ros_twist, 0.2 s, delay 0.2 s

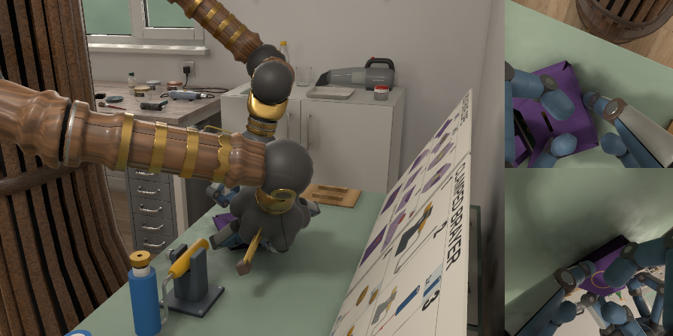R 616 -95 33, -41 55 -72, -62 41 67, 16, tips 0 -1 179, 34 0 133, 0 34 132, -34 0 132. L 510 4 22, -24 -9 -97, -93 31 20, 17, tips 0 2 179, 34 0 132, 0 -34 132, -34 0 132. Base. Camera 1005 -828 475, -46 82 -35, 88 48 -2

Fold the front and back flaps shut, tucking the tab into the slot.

right_twist: {linear: {x: -0.003, y: 0.006, z: 0.000}, angular: {x: 0.13, y: 0.21, z: 0.04}}
right_gripper: {position: 0.016}
right_thumb: {thumb_x: 0.000, thumb_y: 0.008, thumb_z: 0.001}
right_index: {index_x: 0.000, index_y: 0.000, index_z: 0.000}
right_middle: {middle_x: 0.000, middle_y: 0.000, middle_z: 0.000}
right_ring: {ring_x: 0.000, ring_y: 0.000, ring_z: 0.000}
left_twist: {linear: {x: 0.001, y: 0.002, z: 0.002}, angular: {x: 0.00, y: 0.00, z: 0.00}}
left_gripper: {position: 0.015}
left_thumb: {thumb_x: 0.000, thumb_y: 0.000, thumb_z: 0.000}
left_index: {index_x: 0.000, index_y: 0.000, index_z: 0.000}
left_middle: {middle_x: 0.000, middle_y: 0.000, middle_z: 0.000}
left_ring: {ring_x: 0.000, ring_y: 0.000, ring_z: 0.000}
cmd_vel: {linear: {x: 0.000, y: 0.000}, angular: {z: 0.00}}
